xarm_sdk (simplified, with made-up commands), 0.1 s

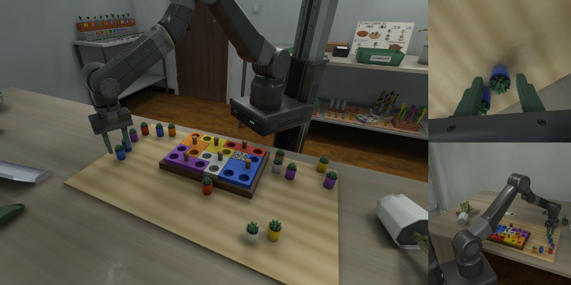R 707 44 56, 0 0 -100, 99 12 0, 43. Base. Camera 715 707 454, -40 -74 -54, -88 48 0
arm.set_servo_cartesian([706.7, 44.2, 56.0, 179.9, -0.2, 97.0])
arm.set_gripper_position(335)
base.move(0.0, 0.0, 0.0)

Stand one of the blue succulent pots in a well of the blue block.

arm.set_servo_cartesian([706.6, 44.1, 44.1, 179.9, -0.2, 97.0])
